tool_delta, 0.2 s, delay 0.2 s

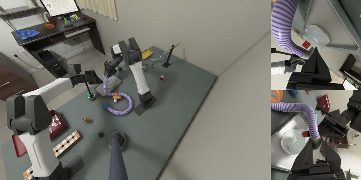R -228 528 488, -71 41 -58, -43 -90 -10, 29. L -268 566 459, 59 53 60, -79 51 33, 0. Camera 633, 0 83 56, 100 0 0

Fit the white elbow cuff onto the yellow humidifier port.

R504500502498487505496 L500502499500500500500
